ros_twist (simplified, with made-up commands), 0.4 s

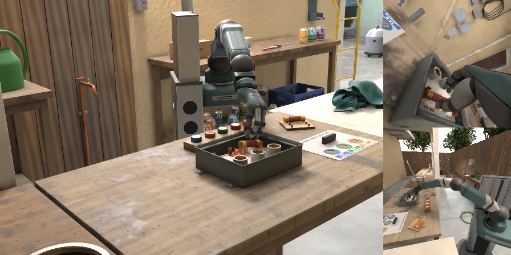R -5 -817 75, -25 -29 -92, 22 -94 24, 26, tips 14 26 124, 21 67 125, 5 68 126. Base. Camera -332 -2075 511, 12 95 -30, 99 -13 -3

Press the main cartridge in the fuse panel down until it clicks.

twist: {linear: {x: 0.000, y: 0.000, z: 0.000}, angular: {x: 0.00, y: 0.00, z: 0.00}}
gripper: {position: 0.015}
thumb: {thumb_x: 0.001, thumb_y: 0.012, thumb_z: 0.000}
index: {index_x: 0.000, index_y: -0.013, index_z: 0.000}
middle: {middle_x: -0.001, middle_y: -0.018, middle_z: 0.000}
cmd_vel: {linear: {x: 0.000, y: 0.000}, angular: {z: 0.000}}
